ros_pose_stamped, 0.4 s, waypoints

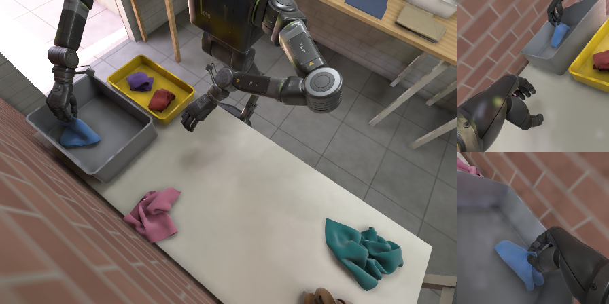R 649 -261 109, 20 10 -97, 88 43 23, 4, tips 14 41 123, 19 59 126, 4 61 126, -13 53 122, -28 55 109. L 374 139 148, 13 -6 -99, -91 38 -15, 50, tips 15 -14 124, 21 -79 125, 4 -79 125, -13 -80 122, -27 -82 110. Base. Camera 709 492 892, -38 -20 -90, -60 80 7
right_pose: {position: {x: 0.6490, y: -0.2612, z: 0.1095}, orientation: {x: 0.526, y: 0.843, z: 0.096, w: 0.060}}
right_gripper: {position: 0.0042}
right_thumb: {thumb_x: 0.0142, thumb_y: 0.0407, thumb_z: 0.1230}
right_index: {index_x: 0.0186, index_y: 0.0590, index_z: 0.1255}
right_middle: {middle_x: 0.0038, middle_y: 0.0608, middle_z: 0.1256}
right_ring: {ring_x: -0.0126, ring_y: 0.0529, ring_z: 0.1220}
right_little: {little_x: -0.0276, little_y: 0.0549, little_z: 0.1092}
left_pose: {position: {x: 0.3736, y: 0.1391, z: 0.1479}, orientation: {x: -0.553, y: 0.830, z: -0.063, w: 0.040}}
left_gripper: {position: 0.0498}
left_thumb: {thumb_x: 0.0146, thumb_y: -0.0144, thumb_z: 0.1241}
left_index: {index_x: 0.0214, index_y: -0.0792, index_z: 0.1252}
left_middle: {middle_x: 0.0036, middle_y: -0.0793, middle_z: 0.1251}
left_ring: {ring_x: -0.0129, ring_y: -0.0797, ring_z: 0.1216}
left_little: {little_x: -0.0271, little_y: -0.0818, little_z: 0.1095}
base: {forward: 0.0000, left: 0.0000, turn_left: 0.000}

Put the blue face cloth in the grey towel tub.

right_pose: {position: {x: 0.6068, y: -0.2632, z: 0.0739}, orientation: {x: 0.529, y: 0.847, z: 0.050, w: 0.031}}
right_gripper: {position: 0.0003}
right_thumb: {thumb_x: 0.0192, thumb_y: 0.0706, thumb_z: 0.1070}
right_index: {index_x: 0.0196, index_y: 0.0385, index_z: 0.1167}
right_middle: {middle_x: 0.0046, middle_y: 0.0494, middle_z: 0.1205}
right_ring: {ring_x: -0.0126, ring_y: 0.0528, ring_z: 0.1220}
left_pose: {position: {x: 0.3737, y: 0.1392, z: 0.1479}, orientation: {x: -0.553, y: 0.830, z: -0.063, w: 0.040}}
left_gripper: {position: 0.0500}
left_thumb: {thumb_x: 0.0147, thumb_y: -0.0142, thumb_z: 0.1241}
left_index: {index_x: 0.0213, index_y: -0.0794, index_z: 0.1252}
left_middle: {middle_x: 0.0037, middle_y: -0.0794, middle_z: 0.1251}
left_ring: {ring_x: -0.0128, ring_y: -0.0799, ring_z: 0.1216}
left_little: {little_x: -0.0271, little_y: -0.0819, little_z: 0.1095}
